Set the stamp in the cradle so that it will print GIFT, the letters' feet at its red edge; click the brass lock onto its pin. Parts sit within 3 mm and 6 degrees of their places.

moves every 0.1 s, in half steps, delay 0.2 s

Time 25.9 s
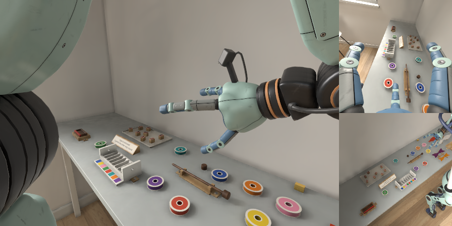C515 R513525341435535567576535555142t500418647i571541647m429541647e504434292

hold
B500501500
B500504500
B499508500
B499512500
B499516500
B499520500
B499524500
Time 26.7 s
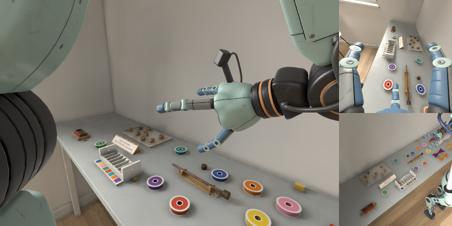C515 R510525343435535567576535555142t500418647i571541647m429541647e501434294

B499526500
B498529500
B498531501
B498533501
B498535500
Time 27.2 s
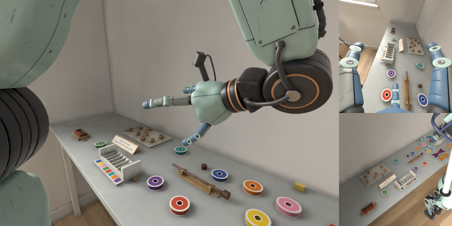C515 R501526353435535567576535555142t500418647i571541647m429541647e492434304

B498537500
B498537500
B498537500
B498538500
B497538500
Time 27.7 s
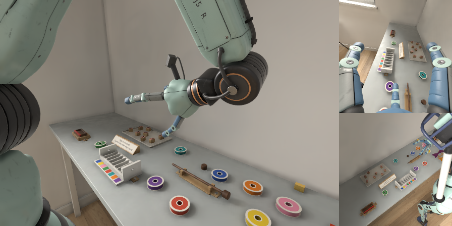C515 R488525367435535567576535555142t500418647i571541647m429541647e479434318

B497537500
B498535501
B498533501
B498531500
B499529500
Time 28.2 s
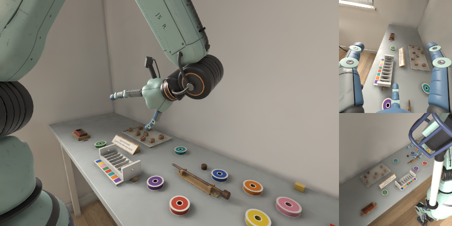C515 R473525382435535567576535555142t500418647i571541647m429541647e465434333

B499526500
B499523500
B499520500
B499516500
B499512500
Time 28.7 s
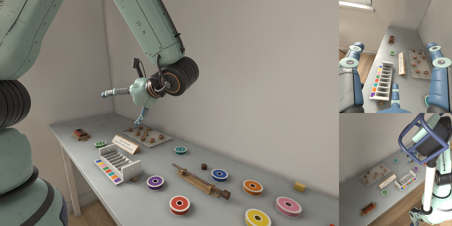C515 R463526393435535567576535555142t500418647i571541647m429541647e454434344

B499508500
B500504500
hold
hold
hold
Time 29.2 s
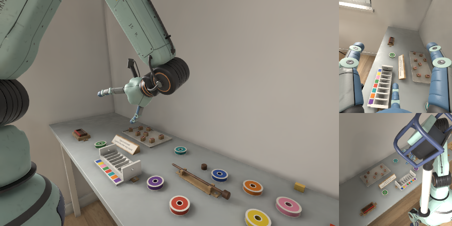C515 R459525397435535567576535555142t500418647i571541647m429541647e450434348

hold
hold
hold
hold
R500500506t500512500i490494500m510494500
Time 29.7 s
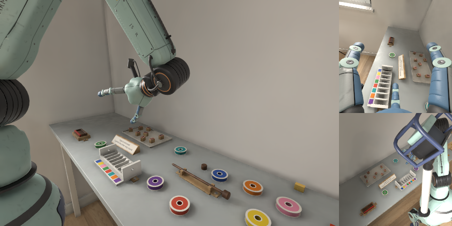C515 R459525397435535567576535555142t500418647i571541647m429541647e450434348

R501500514498500498500
R503502524496500494500t500511500i491495500m509495500
R502504532493500488500t500507499i491495499m509495499
R502508536489500479500t500506500i491495500m509495500
R500510536487500475500t500505500i491495500m509495500
R500512536485500473500t500506500i490494500m510494500
